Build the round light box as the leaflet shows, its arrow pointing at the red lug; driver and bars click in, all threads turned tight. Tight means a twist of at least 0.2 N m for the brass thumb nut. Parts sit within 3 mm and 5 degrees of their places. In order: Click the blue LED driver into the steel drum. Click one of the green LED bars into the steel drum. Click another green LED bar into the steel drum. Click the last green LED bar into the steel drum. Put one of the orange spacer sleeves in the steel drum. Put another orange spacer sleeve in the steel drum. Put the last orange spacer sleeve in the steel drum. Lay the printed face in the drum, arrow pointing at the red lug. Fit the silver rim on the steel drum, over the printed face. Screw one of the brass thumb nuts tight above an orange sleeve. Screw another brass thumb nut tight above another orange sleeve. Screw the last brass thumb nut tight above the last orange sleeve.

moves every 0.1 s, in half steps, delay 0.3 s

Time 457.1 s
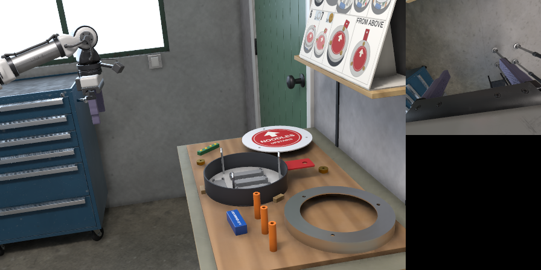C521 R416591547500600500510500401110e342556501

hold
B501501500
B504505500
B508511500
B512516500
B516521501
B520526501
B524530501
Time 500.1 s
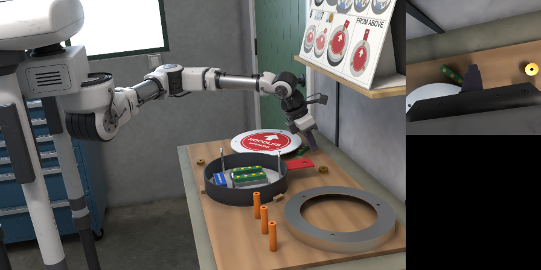C521 R576634551538593504519497402002e469576580

R485492490479442505500
R489494494486458504500
R495498497492478502500
hold
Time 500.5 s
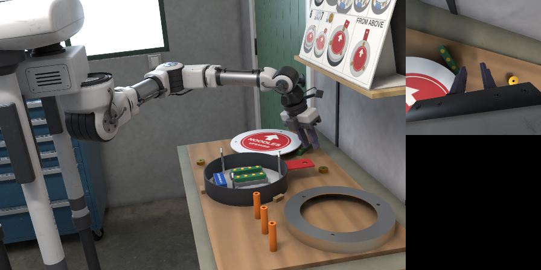C521 R572632549532595504561483423030e469574580

hold
hold
R504500514505516498470
R507502529513534498500
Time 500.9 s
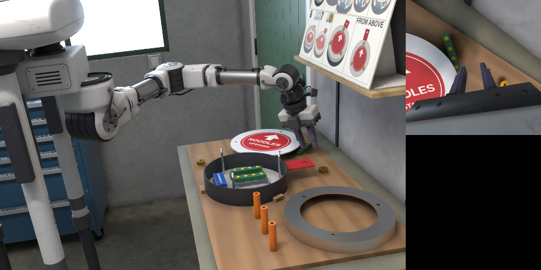C521 R571631548529596503575479437030e469574580

R511502547519552495500
R515502556524564493500e481498510
R515500561527568492500e478496511
R514502558527564492500e481502510
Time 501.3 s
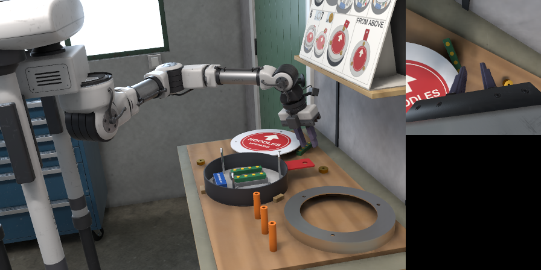C521 R572631551531595504567481428030e469575580

R511512543520548493500
R506522526514530496500
R503526511507514499500
R501524503
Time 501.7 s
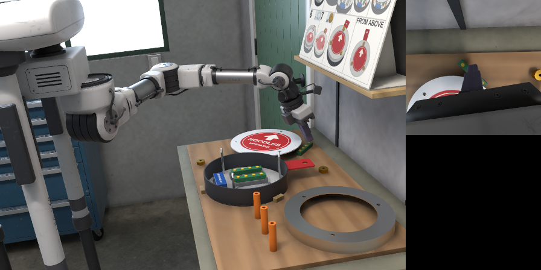C521 R575631563538592505525495403000e464575582

hold
R499510497500500500500
R502510485
R503510470
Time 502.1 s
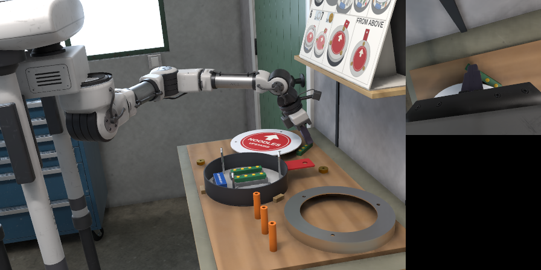C521 R576636567540591505511500401000e464578583

R507510458
R508510456e516500493
R506510456498500499500e513496493
R506510456
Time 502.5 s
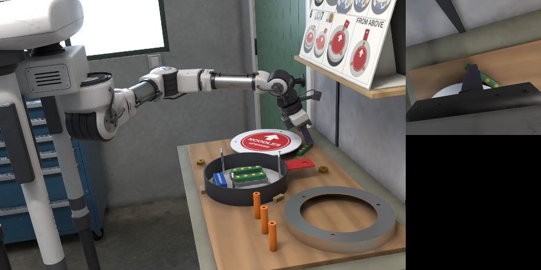C521 R576636565541591506512501401000e464578583

R505510457
R505510462
R503510474
R502508485497498501530
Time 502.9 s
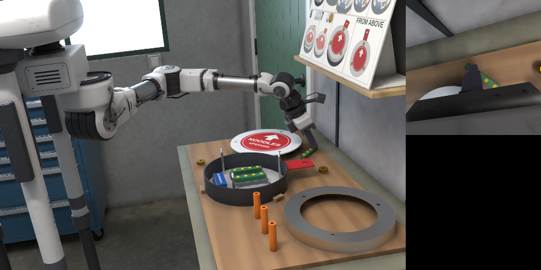C521 R577636556542591506511501401000e467577581

R499498493495492502500
R495488493489482503500
R490482492482460504500e504490497
R486484492472438505500e504488497
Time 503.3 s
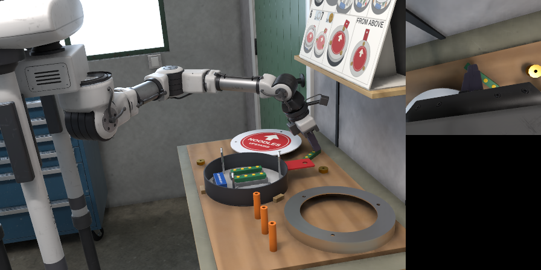C521 R578636552542591506512501401000e469577580

R482488490469428506500
R482488490471428507500
R486492492477440505500
R491494495483454502500
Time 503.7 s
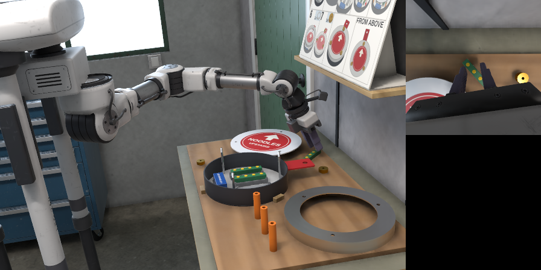C521 R576633550538592505539489409030e469576580

R495498497490476501500
R498498499497492501500
R499500502
hold
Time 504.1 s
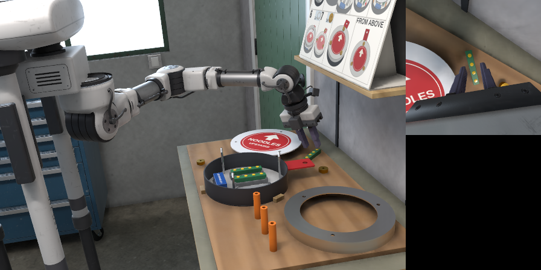C521 R573631549533594504574477437030e470577580

hold
hold
R500518496504510502500e504498497
R501536494504518505500
R502538496501514519500
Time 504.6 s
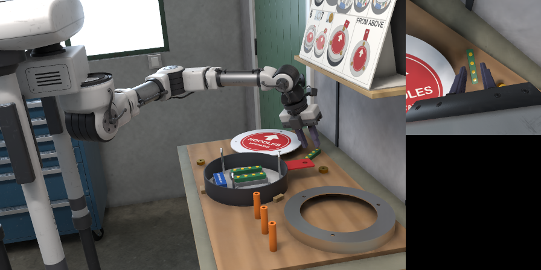C521 R573631549532595504577477440030e470577580

R500528500499506536500
R500516500496502544500
R498510499496500541470
R498506499495500525500
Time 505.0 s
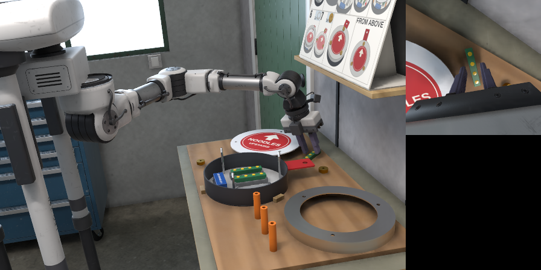C521 R573637548527596503573482434030e472578578

hold
R500500500
hold
hold
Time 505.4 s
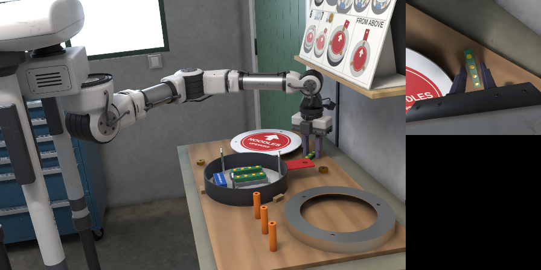C521 R573639548500600500574500433026e484578569

hold
hold
R500492500503500481500e473488524
R500480500505500462500
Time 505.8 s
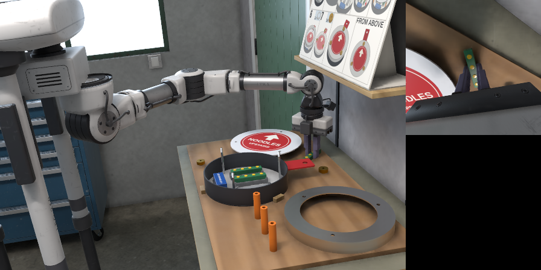C521 R573639548500600499574500433015e485579569

R497462501505500455500
R496446498503502461500
R491422488502506483500e467462518
R475406475502510508500e497442496
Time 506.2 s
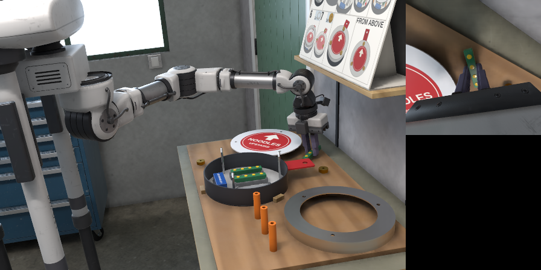C521 R573636548517598502573489433015e479577574

R452410455502518526500e516440484
R432432437500526537500e521450479
R419462423499534538500e520466481
R413484418499538534500e510484490
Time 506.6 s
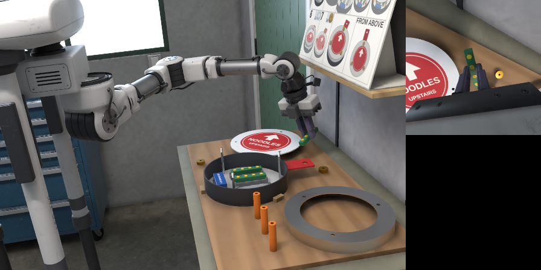C521 R569619544525597503569485429015e471570578

R411496417500538521500e497496501
R412500419500536509500e486498508
R412502419499536502500e486500508
R414504420499536502500e490498506
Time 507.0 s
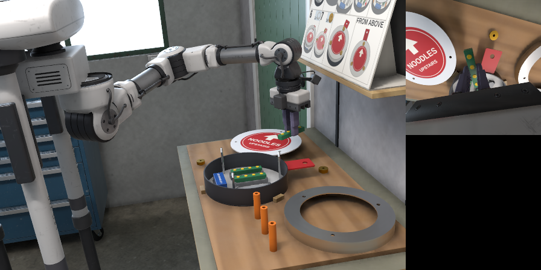C521 R552612528502600500551499414015e474562575

R417518422499534502500
R425534429499530502500
R444556448499522502500
R466570467499514502500
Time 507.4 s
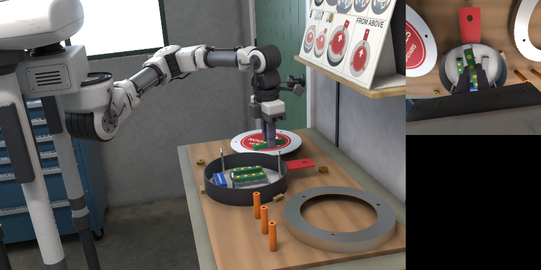C521 R533613511501600501527500404015e471561577

R482568483499508502500e506530501
R492554493e504524500
R499530497e501514503
Re500502500
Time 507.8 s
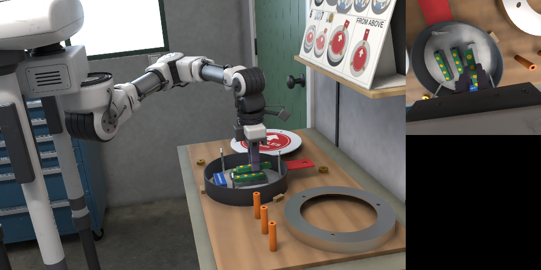C521 R523625502500600500512500401015e472567577

R500502500
R500500500
R500500500
R500510500500502500500
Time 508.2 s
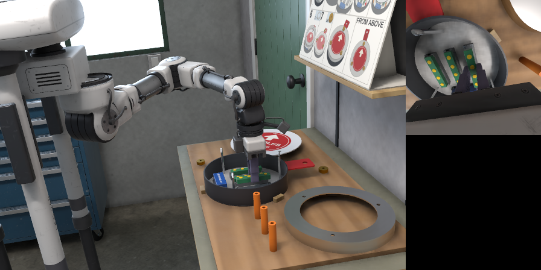C521 R522631501500600500512500401015e473570577

R501522503
R501524503
R500520500
R500518500
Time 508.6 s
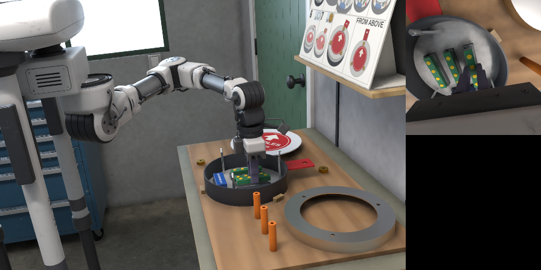C521 R522632501500600500511500401015e473570577

R500520500
R500524500
R500530500
R500530500
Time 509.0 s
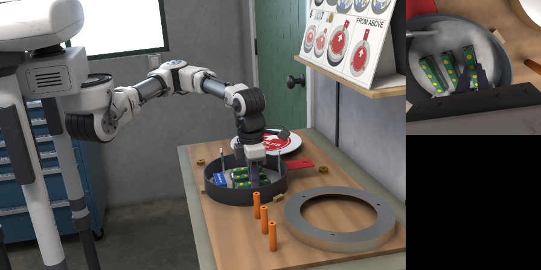C521 R522636501500600500511500401015e473573577

R500528500
R500512500
R500496500
R500492500
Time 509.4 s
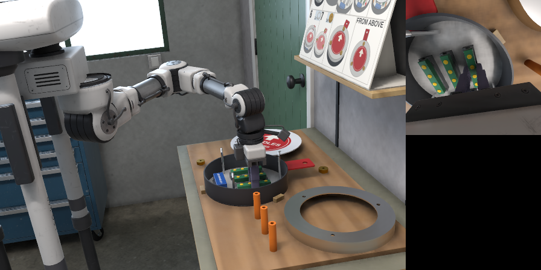C521 R522636501500600500511500401015e473573577

hold
hold
hold
hold
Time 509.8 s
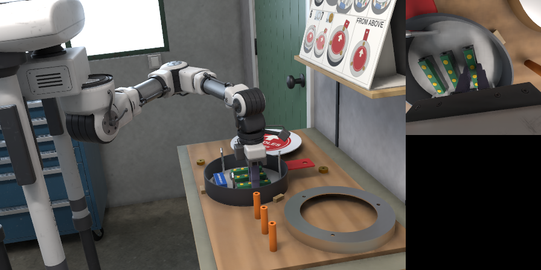C521 R523636501500600500511500401015e473574577

R498496499
R497498501500500500510
hold
R500498500
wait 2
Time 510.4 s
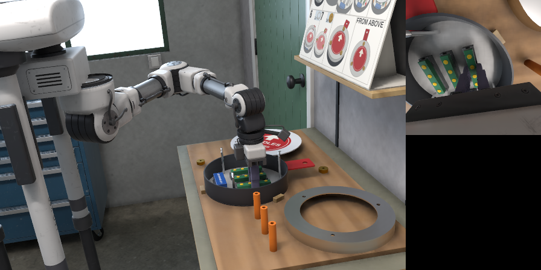C521 R522636501500600500511500401015e473574578

hold
R500496500
R499472497e502478496
R498446487500500500506
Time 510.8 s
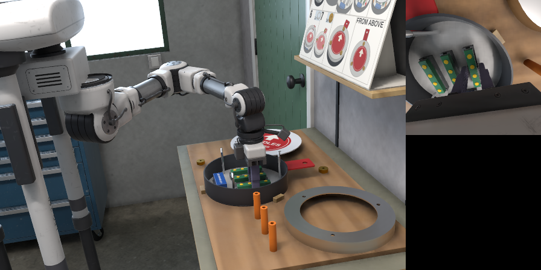C521 R522635501500600500511500401025e473574577

R498438451
R494448412500502500500
R494464387e579470432
R493478384e579474423
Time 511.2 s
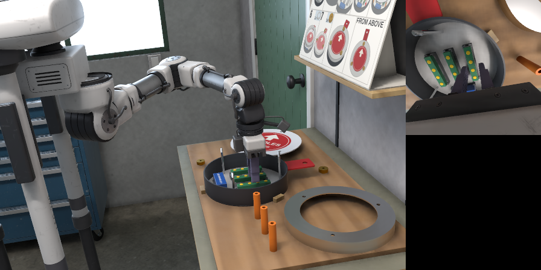C521 R522628499500600500511500401027e473570577

R494486403500502500500e565486433
R495492431e544492449
R498496462e522494473
hold
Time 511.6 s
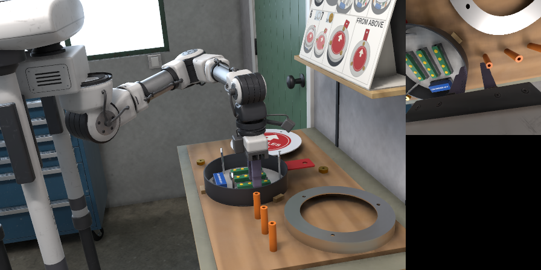C521 R521621476500600500510500401031e488564564

hold
hold
R503516504
R503532506
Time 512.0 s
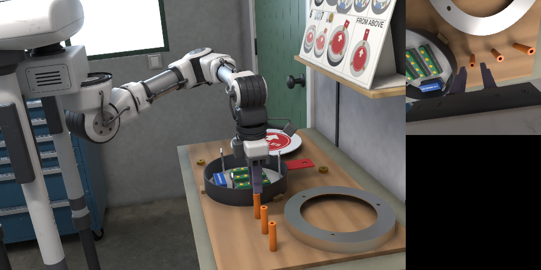C521 R520620469500600500509500400031e494562556

R503538504
R502534501497500501500
R500520500
R499508502500500500500
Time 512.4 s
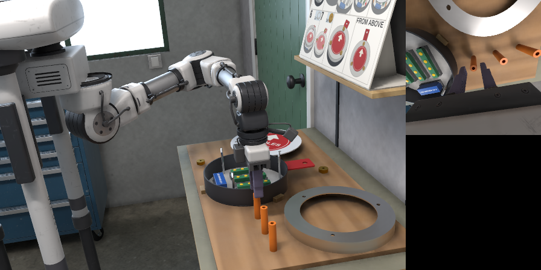C521 R521624470500600500509500400031e494564557

hold
R500500500500500500469
hold
hold
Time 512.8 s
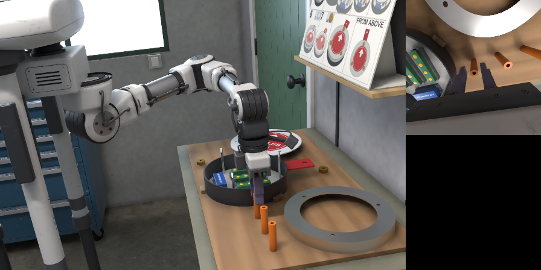C521 R521628470500600499509499400031e494567558

hold
hold
hold
hold
hold
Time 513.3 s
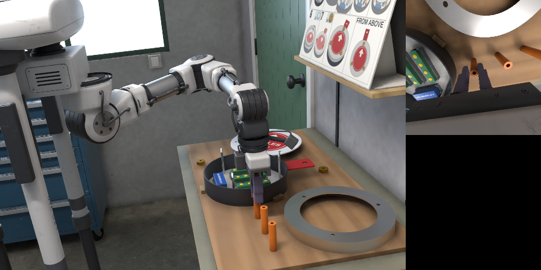C521 R521628470500600499509499400016e494567558

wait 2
R500476500
R500448500e495466497
R499420502
R496404507
R482408529
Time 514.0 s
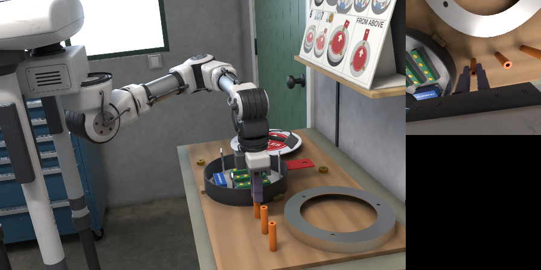C521 R521626470500600499509499400015e494567558

R467424555
R454456575
R450486582e427502567
R460510565
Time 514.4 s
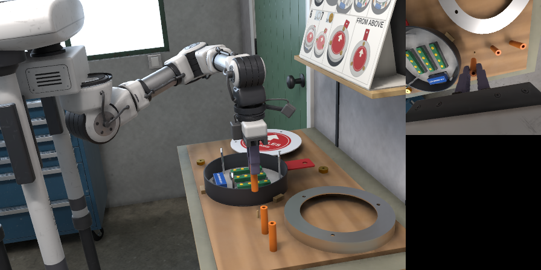C521 R519608473500600499509499400015e491558559

R474520538
R489516517
R497506505
hold
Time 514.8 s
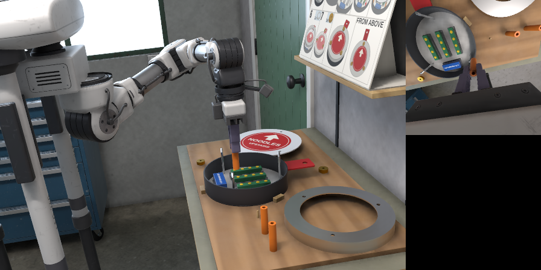C521 R510603488500600499509499400015e477558572

hold
R500506500503500499500
R500512500505500498500
R500516500
R500516500
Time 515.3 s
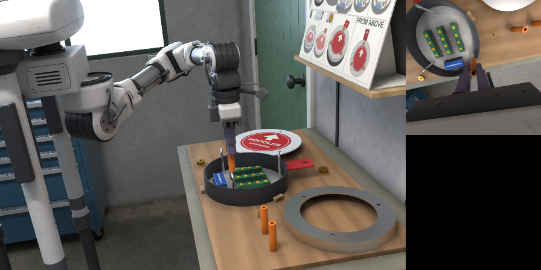C521 R508605490500600499509499400015e475559574

R500510500
R500504500
hold
hold
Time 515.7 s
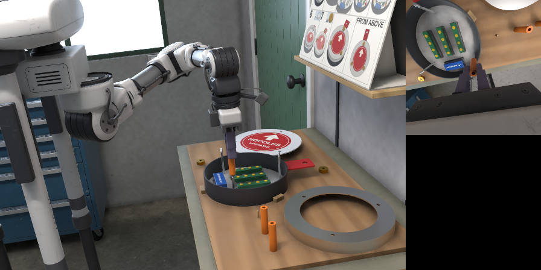C521 R508608490500600502509502400015e476559573

R500524500
R500550500
R500570500
R500576500e502530505
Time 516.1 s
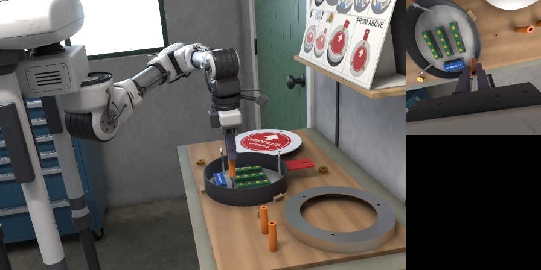C521 R508609490501600502509502400015e476560573

R497564501
R499544502500500500510
R500522500
hold
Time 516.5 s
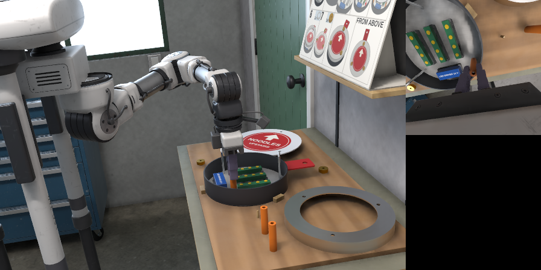C521 R508623490500600502509502400015e476566574

hold
R500502500
hold
hold
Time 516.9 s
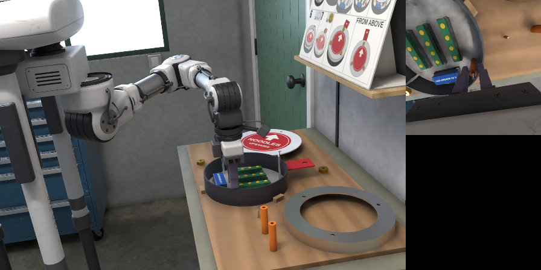C521 R508627490500600502509502400025e477569574

hold
R500476500
R500448500
R501420498
R506408489500500500506e505452487
R516422459500498500500e534452464
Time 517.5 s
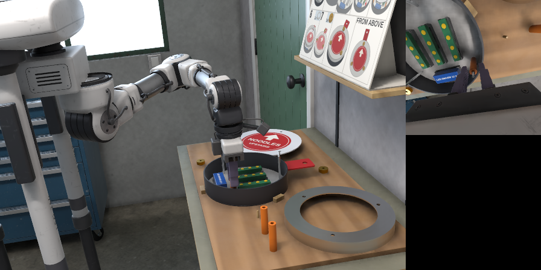C521 R508624490500600502509502400025e477568574

R527448426e562460438
R537476404499498502500e577470419
R541494397
R539508396498498499500
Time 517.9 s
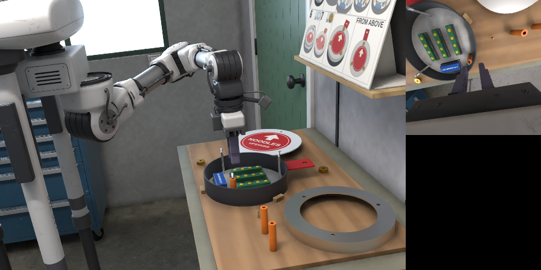C521 R510607485500600502510502401025e479559571

R535522403496498498500
R528544424e546516438
R519560449e531524460
R512562475e519526478
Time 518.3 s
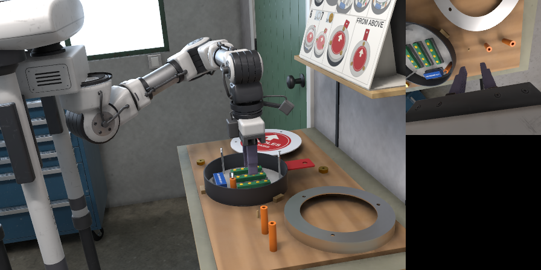C521 R518606463500600501511501401031e495555552

R506552489e509524496
R501530498
hold
hold
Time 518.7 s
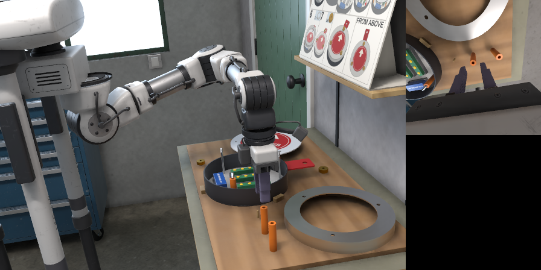C521 R522618454500600500512500401031e503559542

R500500500
R500502500
R502514501
R503528504
R503534504499500502500
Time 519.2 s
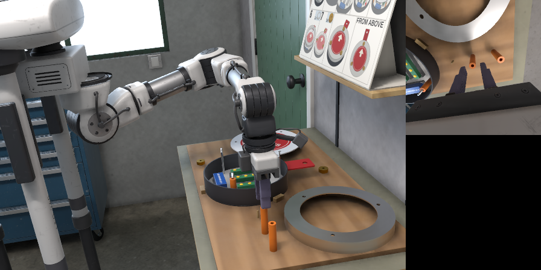C521 R522621453500600500512500401031e503561542

R501530503
R500518500
hold
hold
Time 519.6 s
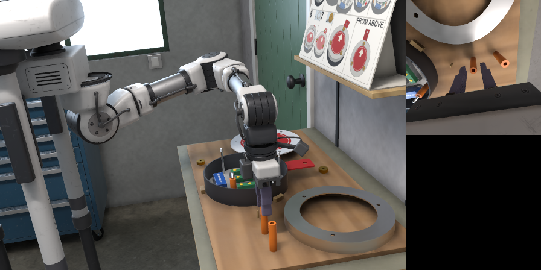C521 R523626454500600500512500401031e504564543

R500500500500500500469
hold
hold
hold
hold
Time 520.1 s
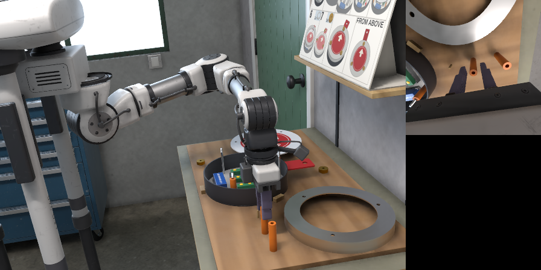C521 R523628454500600500512500401031e504565543

hold
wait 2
R500476500
R501448503e493468501
R504420514
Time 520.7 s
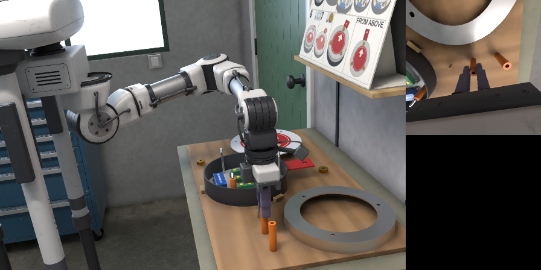C521 R523628454500600500512500401015e504565543

R508404527
R517412553
R525432575e461474549
R530458594e453486561
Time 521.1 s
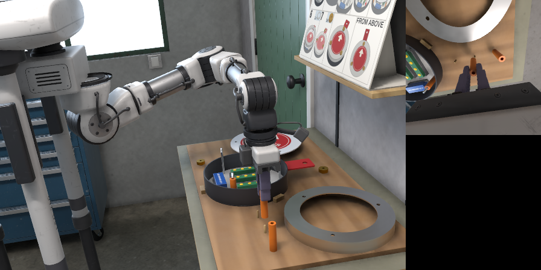C521 R523615456500600499512499401015e502560544

R532480604
R533494610502498501500
R533498610
R533500610e450512553
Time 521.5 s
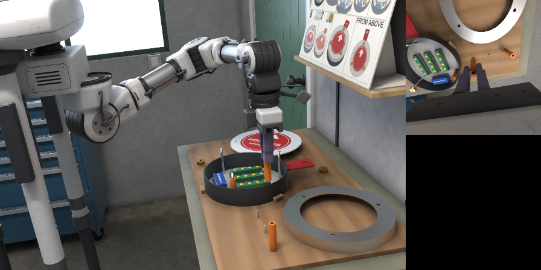C521 R528602472500600499512499401015e494555554

R534502608e451510548
R534502608e454510541
R530502599
R521512573
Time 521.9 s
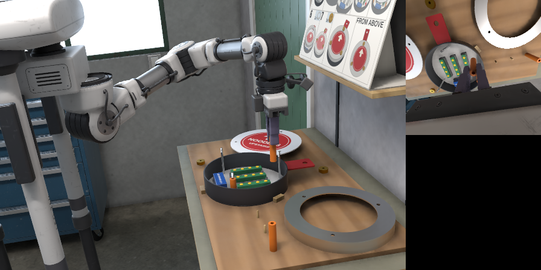C521 R536602496499600499512499401015e484558566

R514520544
R507516520
hold
hold
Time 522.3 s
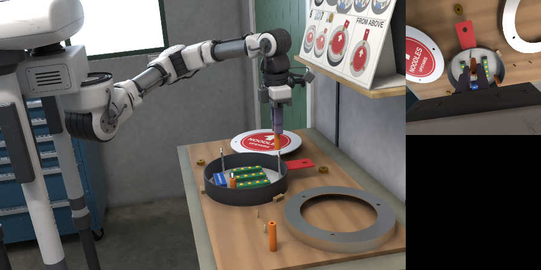C521 R541604514499600499512499401015e476561574

hold
hold
hold
R499500497
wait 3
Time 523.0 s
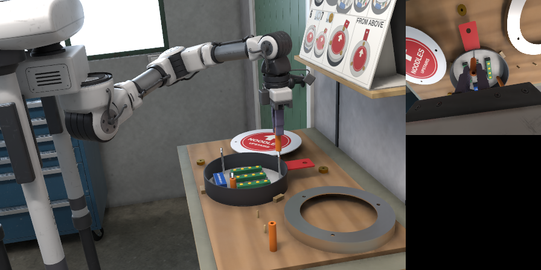C521 R542605516499600500512500401015e475562574

R501502498501500498500
hold
R501510498
R500514500
R500512500
